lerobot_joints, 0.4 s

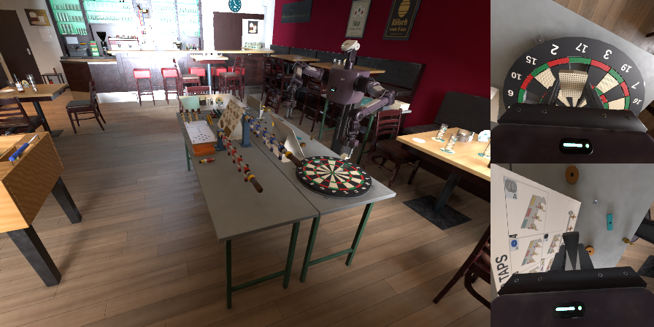R joints 108 12 -117 70 -73 24 50, 580 -79 252, 0 0 -100, -99 -14 0, 23. L joints 83 63 -101 69 -73 3 105, 504 478 123, 0 0 -100, -13 99 0, 47. Torso joints 782. Base. Camera 1850 1359 852, -45 -74 -50, -86 50 2
{"right_j1.pos": 107.9, "right_j2.pos": 11.7, "right_j3.pos": -117.5, "right_j4.pos": 69.7, "right_j5.pos": -73.5, "right_j6.pos": 24.1, "right_j7.pos": 49.6, "right_grip.pos": 21, "left_j1.pos": 83.3, "left_j2.pos": 62.5, "left_j3.pos": -100.6, "left_j4.pos": 69.3, "left_j5.pos": -73.2, "left_j6.pos": 2.5, "left_j7.pos": 105.1, "left_grip.pos": 43, "t1.pos": 782.3, "forward.pos": 0.0, "left.pos": 0.0, "turn_left.pos": 0.0}

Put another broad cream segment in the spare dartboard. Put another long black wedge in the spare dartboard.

{"right_j1.pos": 107.9, "right_j2.pos": 11.8, "right_j3.pos": -117.5, "right_j4.pos": 69.8, "right_j5.pos": -73.4, "right_j6.pos": 24.1, "right_j7.pos": 49.6, "right_grip.pos": 0, "left_j1.pos": 83.2, "left_j2.pos": 62.5, "left_j3.pos": -100.6, "left_j4.pos": 69.3, "left_j5.pos": -73.2, "left_j6.pos": 2.6, "left_j7.pos": 105.1, "left_grip.pos": 34, "t1.pos": 782.3, "forward.pos": 0.0, "left.pos": 20.4, "turn_left.pos": 0.3}
